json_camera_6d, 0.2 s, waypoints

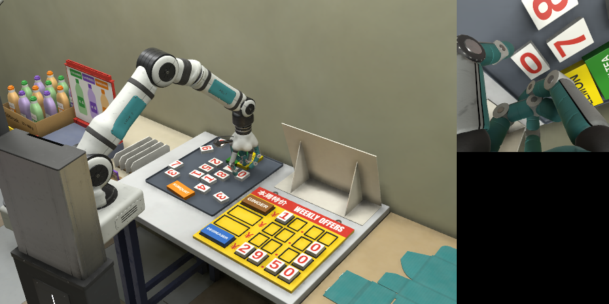R 58 54 2066, 3 86 52, 64 -41 65, 52, tips 0 -49 146, -14 4 118, 15 22 147, -15 21 147, 20 7 91. Base. Camera 1173, -4 -85 -52
{"arm": {"position": [0.058, 0.054, 2.066], "rotation": [-0.768, -0.309, 0.561, 0.639, -0.414, 0.648], "gripper": 0.052, "thumb": [0.000, -0.049, 0.146], "index": [-0.014, 0.004, 0.118], "middle": [0.015, 0.022, 0.147], "ring": [-0.015, 0.021, 0.147], "little": [0.020, 0.007, 0.091]}, "base": [0.000, 0.000, 0.000]}

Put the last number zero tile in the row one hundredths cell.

{"arm": {"position": [0.057, 0.056, 2.073], "rotation": [-0.768, -0.312, 0.559, 0.639, -0.417, 0.646], "gripper": 0.052, "thumb": [0.000, -0.049, 0.146], "index": [-0.017, 0.006, 0.113], "middle": [0.015, 0.022, 0.147], "ring": [-0.015, 0.021, 0.147], "little": [0.020, 0.007, 0.093]}, "base": [0.000, 0.000, 0.000]}
